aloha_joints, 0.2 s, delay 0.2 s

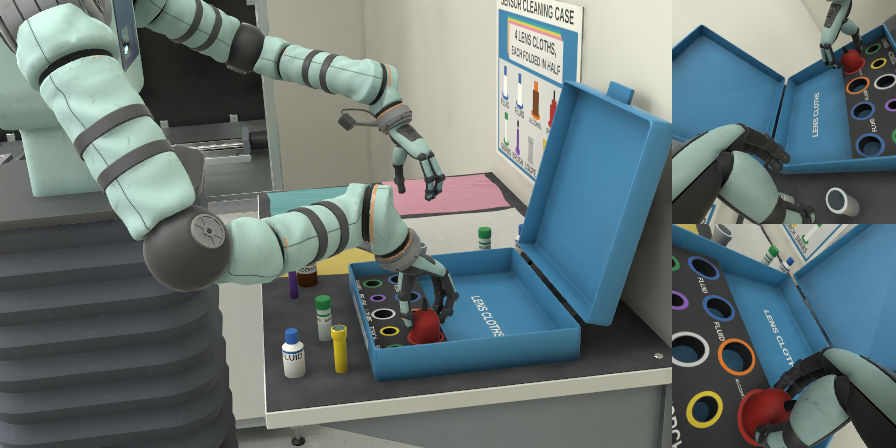R joints 21 29 -43 90 38 -63 40, 446 -143 58, -2 -5 -100, 91 40 -4, 35, tips 13 13 105, 18 61 105, 3 61 105. L joints 43 45 -56 86 82 -52 4, 498 148 153, -1 0 -100, -63 78 0, 48, tips 13 -9 104, 17 -70 105, 4 -70 105. Torso joints 458. Base. Camera 225 -1177 591, 9 94 -34, 99 -12 -7
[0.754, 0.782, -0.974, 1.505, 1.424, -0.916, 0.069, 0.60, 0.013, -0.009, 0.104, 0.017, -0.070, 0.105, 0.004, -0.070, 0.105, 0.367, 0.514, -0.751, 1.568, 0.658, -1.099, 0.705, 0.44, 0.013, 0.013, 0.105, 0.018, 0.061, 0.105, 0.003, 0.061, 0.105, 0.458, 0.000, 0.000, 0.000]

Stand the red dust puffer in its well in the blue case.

[0.754, 0.782, -0.974, 1.504, 1.424, -0.916, 0.068, 0.60, 0.013, -0.008, 0.104, 0.017, -0.070, 0.105, 0.004, -0.070, 0.105, 0.365, 0.504, -0.759, 1.530, 0.637, -1.058, 0.689, 0.25, 0.014, 0.028, 0.102, 0.017, 0.052, 0.103, 0.004, 0.056, 0.104, 0.458, 0.000, 0.000, 0.000]
